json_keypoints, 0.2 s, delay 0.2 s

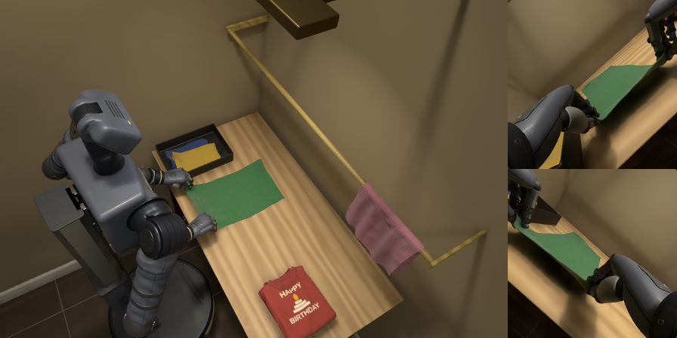R 306 -41 851, 44 4 -90, 89 9 44, 0, tips 15 41 124, 23 50 126, 4 47 126, -12 47 122, -28 49 109. L 338 161 853, 41 -18 -90, -82 37 -45, 0, tips 14 -39 125, 20 -51 126, 4 -48 126, -12 -47 122, -28 -49 110. Base. Camera -45 -696 2248, 39 44 -81, 79 -61 4
{"right": {"points": [253.0, -45.6, 959.2, 296.7, -41.7, 847.1, 314.6, -39.9, 855.9], "thumb": [15.4, 40.6, 124.5], "index": [23.4, 49.6, 125.5], "middle": [3.6, 47.3, 125.6], "ring": [-12.1, 47.3, 121.9], "little": [-27.5, 49.0, 109.3]}, "left": {"points": [289.3, 182.3, 960.3, 330.3, 164.6, 848.5, 346.6, 157.3, 857.4], "thumb": [13.8, -39.1, 125.4], "index": [19.9, -50.9, 125.7], "middle": [3.7, -47.5, 125.7], "ring": [-12.4, -47.2, 121.9], "little": [-27.9, -49.0, 109.5]}, "base": [0.0, 0.0, 0.000]}

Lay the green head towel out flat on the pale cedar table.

{"right": {"points": [250.8, -45.6, 956.8, 293.9, -41.6, 844.4, 311.8, -39.8, 853.1], "thumb": [16.8, 59.7, 116.8], "index": [20.3, 38.5, 121.0], "middle": [4.8, 41.5, 122.3], "ring": [-12.1, 47.2, 121.9], "little": [-27.0, 49.3, 109.2]}, "left": {"points": [287.0, 182.6, 957.9, 327.9, 165.0, 845.9, 344.2, 157.7, 854.9], "thumb": [17.0, -59.8, 117.5], "index": [19.4, -37.5, 120.7], "middle": [4.4, -42.5, 123.1], "ring": [-12.4, -47.4, 121.8]}}
